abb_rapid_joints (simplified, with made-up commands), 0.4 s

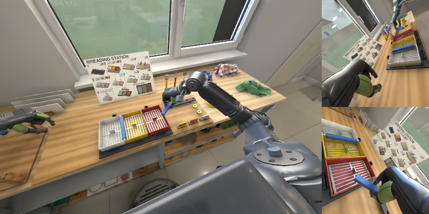R joints 35 50 -29 115 62 -76 4, 470 -214 916, 1 0 -100, 80 61 1, 4, tips 15 33 124, 16 60 125, 7 44 64, -10 42 57, -22 41 51. L joints 107 78 -114 94 136 -47 -60, 482 336 979, 14 -21 -97, -56 79 -26, 9, tips 15 -30 125, 16 -64 125, 6 -43 74, -10 -40 66, -21 -39 60. Torso joints 406. Base. Camera 96 -27 1372, 62 -23 -75, -35 -94 0
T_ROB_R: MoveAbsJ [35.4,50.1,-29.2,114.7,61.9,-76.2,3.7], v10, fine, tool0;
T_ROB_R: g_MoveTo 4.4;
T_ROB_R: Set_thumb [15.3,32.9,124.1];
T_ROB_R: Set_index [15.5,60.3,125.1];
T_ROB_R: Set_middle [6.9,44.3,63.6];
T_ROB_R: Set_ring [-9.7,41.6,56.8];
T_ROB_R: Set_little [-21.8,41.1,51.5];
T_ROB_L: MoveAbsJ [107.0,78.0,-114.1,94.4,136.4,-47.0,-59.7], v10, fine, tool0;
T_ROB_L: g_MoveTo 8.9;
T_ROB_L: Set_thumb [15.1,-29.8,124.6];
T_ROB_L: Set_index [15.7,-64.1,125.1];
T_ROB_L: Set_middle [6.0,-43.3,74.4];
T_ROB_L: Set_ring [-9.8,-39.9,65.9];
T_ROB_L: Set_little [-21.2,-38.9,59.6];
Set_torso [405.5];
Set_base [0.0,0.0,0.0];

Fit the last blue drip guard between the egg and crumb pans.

T_ROB_R: MoveAbsJ [43.0,41.2,-35.8,109.7,71.0,-79.5,-14.5], v200, fine, tool0;
T_ROB_R: g_MoveTo 0.0;
T_ROB_R: Set_thumb [17.1,50.0,118.5];
T_ROB_R: Set_index [18.5,44.9,119.6];
T_ROB_R: Set_middle [6.9,45.3,62.6];
T_ROB_R: Set_ring [-10.7,42.6,55.8];
T_ROB_R: Set_little [-21.8,42.1,50.5];
T_ROB_L: MoveAbsJ [107.0,78.1,-114.1,94.4,136.5,-47.0,-59.7], v10, fine, tool0;
T_ROB_L: g_MoveTo 8.8;
T_ROB_L: Set_index [15.6,-63.8,125.0];
T_ROB_L: Set_middle [5.7,-43.8,73.8];
T_ROB_L: Set_ring [-9.9,-40.0,65.8];
T_ROB_L: Set_little [-20.9,-38.8,59.7];
Set_base [0.0,-0.1,0.0];
